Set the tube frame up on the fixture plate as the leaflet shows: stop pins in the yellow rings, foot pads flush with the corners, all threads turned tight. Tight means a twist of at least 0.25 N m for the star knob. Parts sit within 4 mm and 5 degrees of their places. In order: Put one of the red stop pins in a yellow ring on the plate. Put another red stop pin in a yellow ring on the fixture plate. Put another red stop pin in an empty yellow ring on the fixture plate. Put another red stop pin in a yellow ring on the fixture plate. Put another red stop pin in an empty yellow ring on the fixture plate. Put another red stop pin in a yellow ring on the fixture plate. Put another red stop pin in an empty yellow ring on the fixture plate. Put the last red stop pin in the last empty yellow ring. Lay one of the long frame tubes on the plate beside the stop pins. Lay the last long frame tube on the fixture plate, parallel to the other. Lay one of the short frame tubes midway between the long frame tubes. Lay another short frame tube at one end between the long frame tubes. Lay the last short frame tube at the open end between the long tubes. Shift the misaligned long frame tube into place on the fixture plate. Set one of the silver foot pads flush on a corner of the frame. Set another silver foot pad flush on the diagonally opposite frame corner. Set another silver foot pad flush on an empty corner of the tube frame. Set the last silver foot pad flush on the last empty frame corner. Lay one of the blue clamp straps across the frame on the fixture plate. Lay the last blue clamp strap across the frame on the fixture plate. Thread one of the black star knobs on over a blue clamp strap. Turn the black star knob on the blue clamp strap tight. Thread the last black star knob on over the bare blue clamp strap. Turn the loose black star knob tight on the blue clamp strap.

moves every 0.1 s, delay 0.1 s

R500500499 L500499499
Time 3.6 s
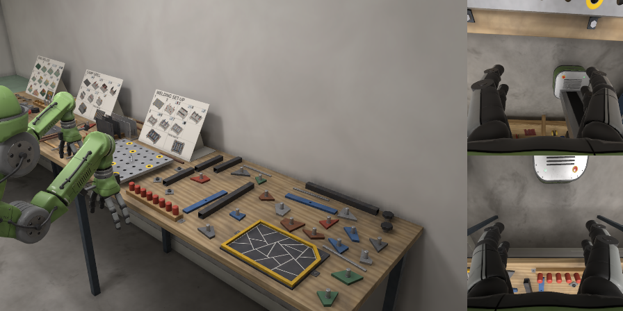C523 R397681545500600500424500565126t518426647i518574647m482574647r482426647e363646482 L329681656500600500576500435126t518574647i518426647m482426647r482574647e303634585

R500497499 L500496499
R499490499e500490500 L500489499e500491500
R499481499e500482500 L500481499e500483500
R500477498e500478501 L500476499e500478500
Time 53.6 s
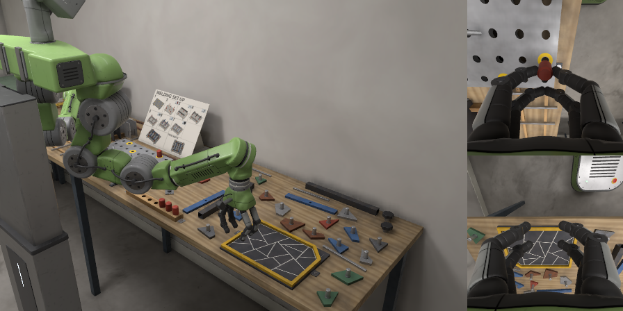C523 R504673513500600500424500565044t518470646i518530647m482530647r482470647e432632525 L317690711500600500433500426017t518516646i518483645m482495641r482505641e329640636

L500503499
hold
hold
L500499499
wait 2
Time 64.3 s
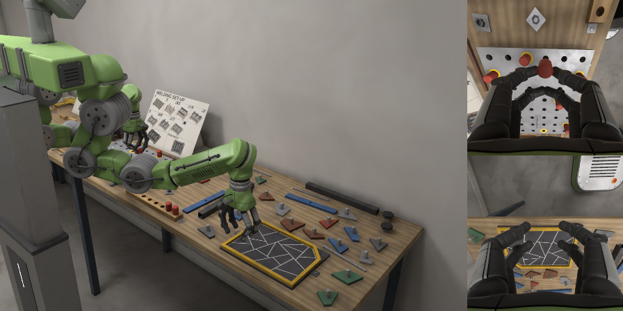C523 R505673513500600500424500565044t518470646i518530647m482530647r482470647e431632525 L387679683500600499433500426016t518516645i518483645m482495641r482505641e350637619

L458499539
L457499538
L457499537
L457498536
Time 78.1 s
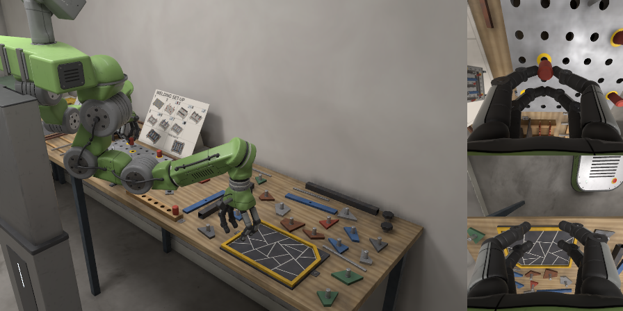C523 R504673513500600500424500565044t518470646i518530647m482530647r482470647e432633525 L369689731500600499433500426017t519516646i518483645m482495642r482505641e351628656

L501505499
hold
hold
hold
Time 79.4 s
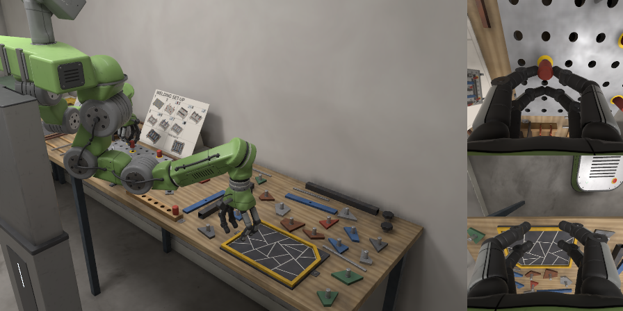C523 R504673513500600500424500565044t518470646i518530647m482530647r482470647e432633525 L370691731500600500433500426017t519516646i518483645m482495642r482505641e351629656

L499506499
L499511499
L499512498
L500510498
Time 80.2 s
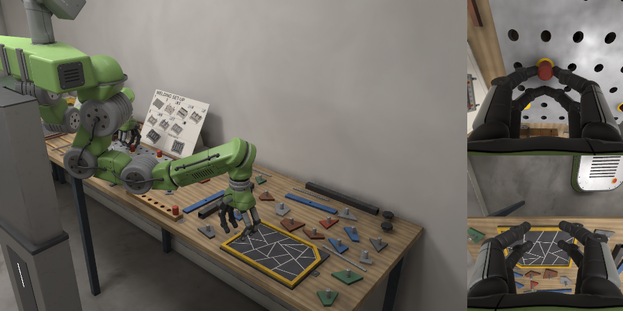C523 R504673513500600500424500565044t518470646i518530647m482530647r482470647e432633525 L370697731500600500433500426017t519516645i518483645m482495642r482505641e351631656

Lt500493498i500510497m500506497r500494497
L499500499t500501500i500500501m500499500r500501500
Lt500501500i500499500m500499500
Lt500502500i500499500m500499500r500501500
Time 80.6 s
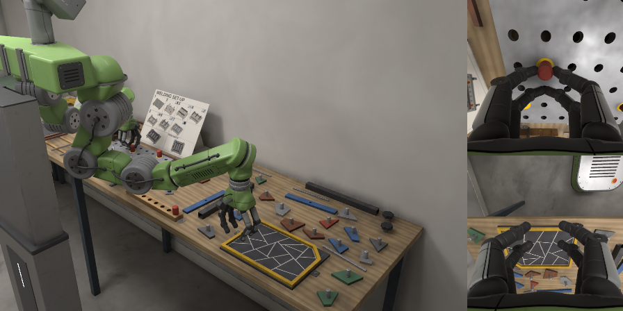C523 R504673513500600500424500565044t518470646i518530647m482530647r482470647e432633525 L369697731500600500433500426021t519518646i518481646m482493642r482507642e351631656

Lt500502500i500499499m500498500r500502500
Lt500506500i500495500m500492501r500508501
Li500493500m500487503r500513503
Li500495500m500487503r500513503
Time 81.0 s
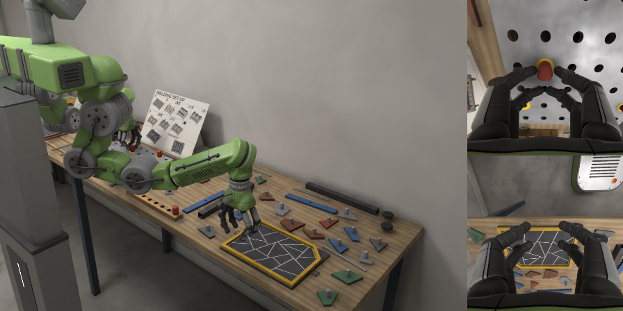C523 R504673513500600500424500565044t518470646i518530647m482530647r482470647e432633525 L370697731500600500433500426031t519523646i518477646m482486643r482514643e351631656

Lm500490503r500510503
L500497499m500494502r500506502
L500485499r500504501
L501474496t500500501i500500501
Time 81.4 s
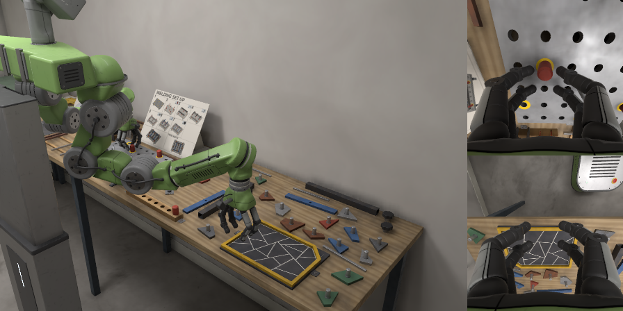C523 R504673513500600500424500565044t518470646i518530647m482530647r482470647e432633525 L370695731500600500433500426034t519525646i518475646m482476646r482523646e351630656

L510472480m500499500
L518478462m500499500
L523487452
L526493448
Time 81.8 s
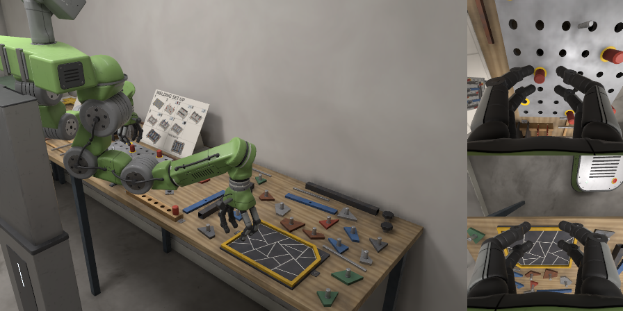C523 R504673513500600500424500565044t518470646i518530647m482530647r482470647e432633525 L376685718500600501433501426034t519525647i518474647m482476647r482525646e352633644

L527498448
L526500449
L526501448e502509466
L526500448
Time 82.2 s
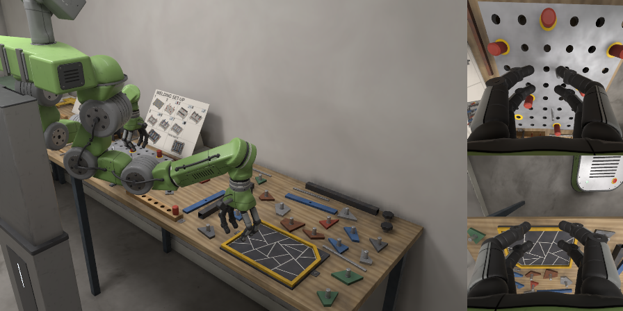C523 R505673513500600500424500565044t518470646i518530647m482530647r482470647e432633525 L388685696500600501433501426034t519525647i518474647m482475647r482525646e353637628

L526500448
L526500448
L526501448
L526501448
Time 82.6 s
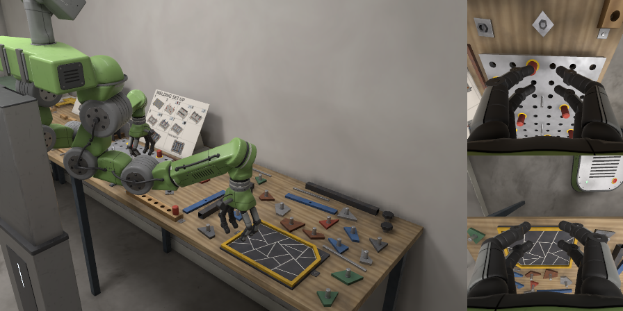C523 R505673513500600500424500565044t518470646i518530647m482530647r482470647e432633525 L399685674500600501433501426034t519525647i518474647m482475647r482525646e352638614

L525501449
L526501449e498500481
L526501448e500503484
L526500448e501505486
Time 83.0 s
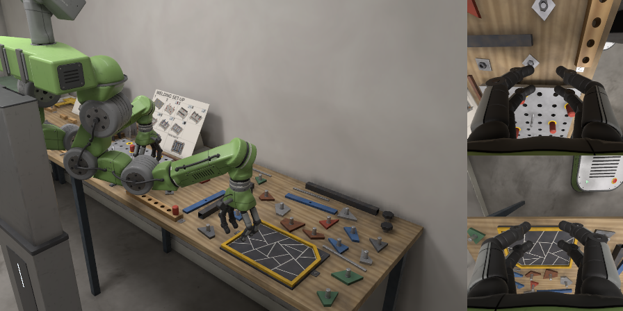C523 R505673513500600500424500565044t518470646i518530647m482530647r482470647e432633525 L411685653500600501433501426034t519525647i518474647m482475647r482525646e351638605

L525500448e502501488
L525500449e504498489
L525500449e506497491
Re500499500 L525501448e510503492
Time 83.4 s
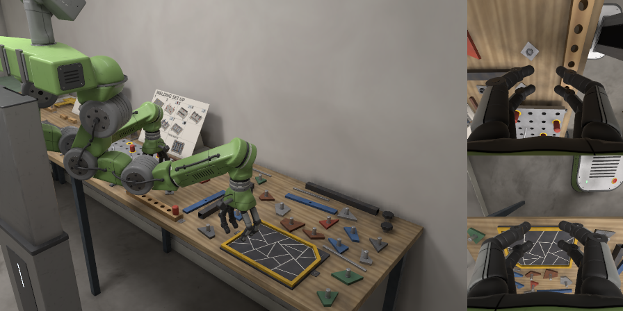C523 R505673513500600500424500565044t518470646i518530647m482530647r482470647e432633525 L422685631500600501433501426034t519525647i518474647m482475647r482525646e353638600

L526501448e513502492
L525501449e515498492
L525502450e516496491
L523505452
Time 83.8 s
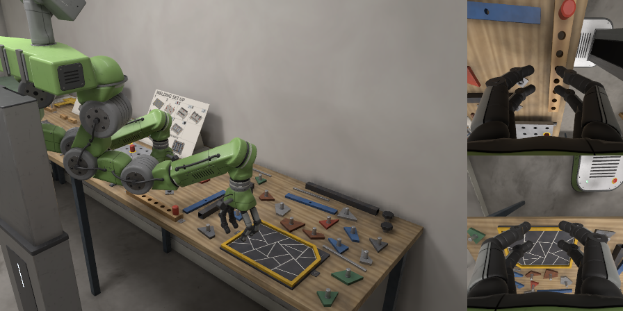C523 R505673513500600500424500565044t518470646i518530647m482530647r482470647e432632525 L434686609499600501433500426034t519525647i518474647m482475647r482525646e359638597

L521510456
L517517464
L511522477
L505525488
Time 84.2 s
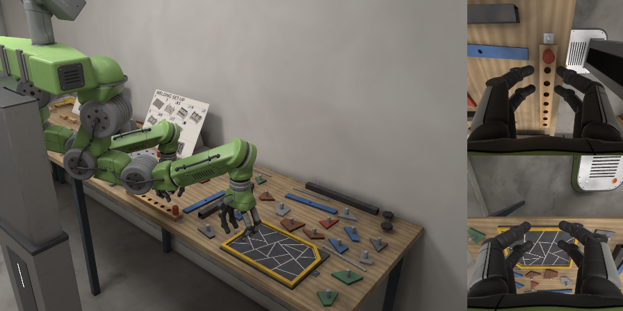C523 R505673513500600500424500565044t518470646i518530647m482530647r482470647e432632525 L441692594499600501433500426034t519525647i518474647m482475647r482525646e365639593

L501522496
L499517499
L498510500
L498504500
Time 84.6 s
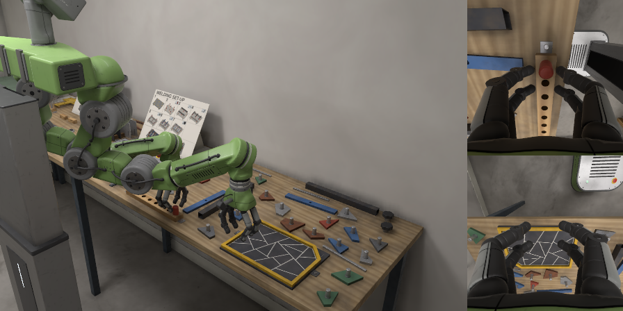C523 R505673513500600500424500565044t518470646i518530647m482530647r482470647e432632525 L442700593500600500433500426034t519525647i518474647m482475647r482525646e365642593

L499501500
L499500500
hold
hold
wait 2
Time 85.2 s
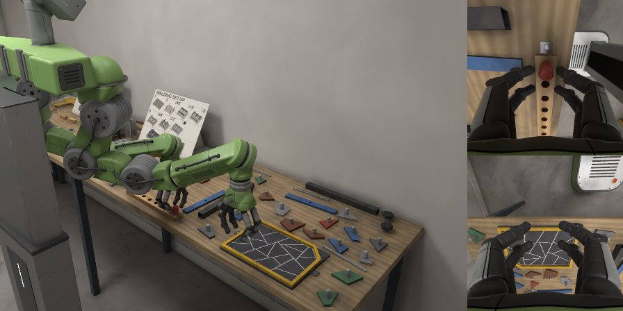C523 R505673513500600500424500565044t518470646i518530647m482530647r482470647e432632525 L442700593500600500433500426034t519525647i518474647m482475647r482525646e365642593

L498500501
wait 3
L498499500
L497499500t500496500i500504500m500503500r500498500
Lt500491500i500509500m500508500r500492500
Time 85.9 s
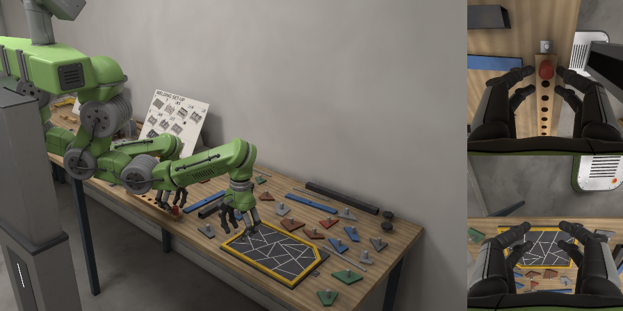C523 R505673513500600500424500565044t518470646i518530647m482530647r482470647e432632525 L442700593500600500433500426033t519524647i518475647m482476647r482525646e364642593

Lt500489500i500512500m500511500r500489500
Lt500494500i500506500m500505500
Lt500501499i500501499m500505500r500495500
Lt500493497i500510496m500506497r500495498
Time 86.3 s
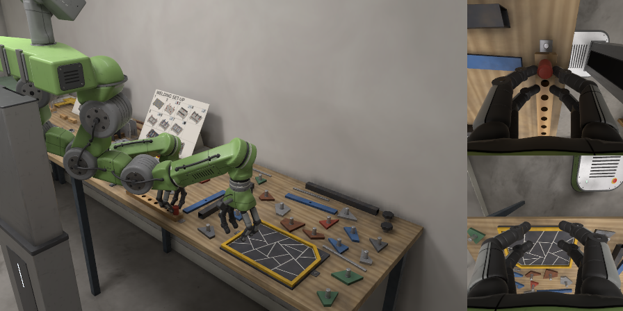C523 R505673513500600500424500565044t518470646i518530647m482530647r482470647e432632525 L441700593500600500433500426021t519518648i518481648m482484647r482514646e364642593

Lt500483493i500523490m500519491r500484492
Lt500475489i500533484m500528485r500474486
L498498500t500474488i500535482m500525486r500475486
L499489500t500476488i500534482m500519489r500481489
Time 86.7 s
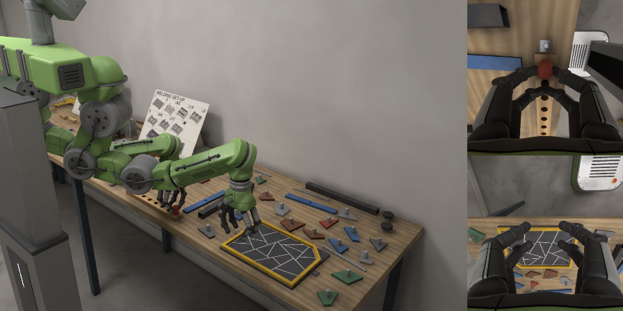C523 R505673513500600500424500565044t518470646i518530647m482530647r482470647e432632525 L441700593500600500433500426017t519516647i518482647m482496642r482506642e364642593

L499478500t500478490i500532484m500517491r500483491
L498464502t500484493i500524490m500509496r500491496
L496454506r500490496
L491454519t500482493i500526489m500511495r500488495
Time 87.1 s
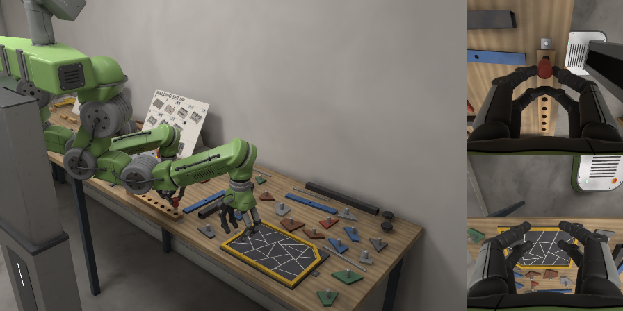C523 R505673513500600500424500565044t518470646i518530647m482530647r482470647e432632525 L441687594500600500433500426018t519516647i518482647m482495642r482506643e364636593

Re500499500 L486462533t500481492i500528487m500513493r500487493e496490509
L481474544t500482492i500527488m500512494e492498512
Re500499500 L479485551i500526488m500511494r500489494e493504513
L478493553t500483493i500525489m500510495r500490495e493504513
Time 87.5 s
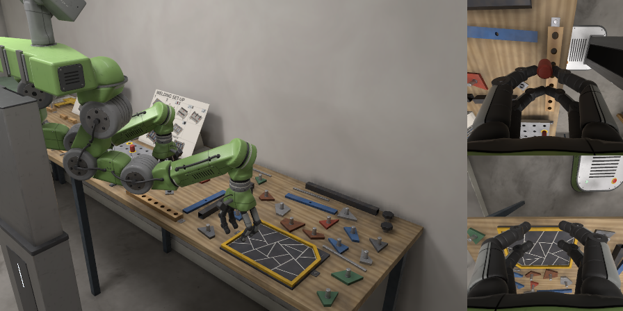C523 R505673513500600500424500565044t518470646i518530647m482530647r482470647e431632525 L434675611501600500433500426018t519516647i518482647m482495642r482506643e361634598

L478498553t500484493i500524490e493504513
Re501500500 L478499552m500509496r500491496e495504513
L478499552i500523490e495501513
L478499552e497499514
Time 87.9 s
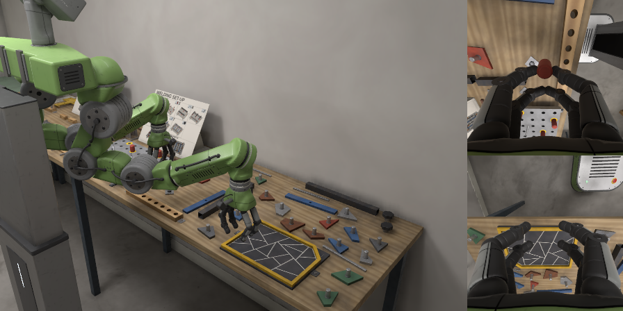C523 R505673513500600500424500565044t518470646i518530647m482530647r482470647e432632525 L425674634500600500433500426018t519516647i518482647m482495643r482506643e358636604

L478500552e500501516
L478499552t500485494i500523491m500508496
L478499552r500492496
L475499551e500496519
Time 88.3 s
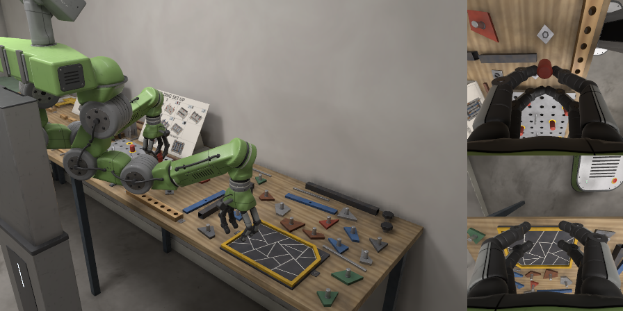C523 R505673513500600500424500565044t518470646i518530647m482530647r482470647e432632525 L416675657500600499433500426018t519516647i518482647m482495643r482506643e358636611

L472499549e498493519
Re501503500 L467499545e495493517
L462499541e492498516
L457499537
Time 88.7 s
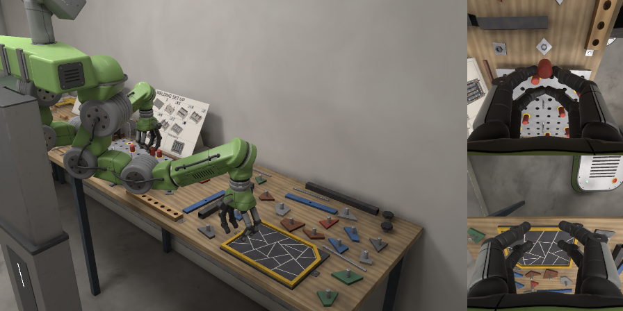C523 R505674513500600500424500565044t518470646i518530647m482530647r482470647e432633525 L402675676500600499433500426018t519516647i518482647m482495643r482506643e356633619

L453499532i500522491
L450499526
L448499521
L447499518
